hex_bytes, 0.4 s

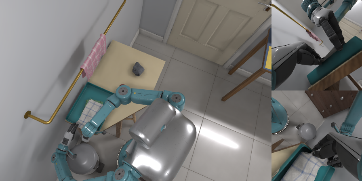R -169 1356 291, 6 80 60, -46 56 -69, 9, tips 12 42 124, 20 52 126, 4 80 125. L -263 1361 324, 31 40 86, -13 92 -38, 0, tips 16 -42 126, 22 -54 126, 3 -50 126. Base. Camera 2213, 9 91 40, 100 -10 0

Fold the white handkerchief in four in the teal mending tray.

7D875277F77678585BFFF8008008008008008008008008008087167EA6C87EF824FFF800800800800800800800800800800800800
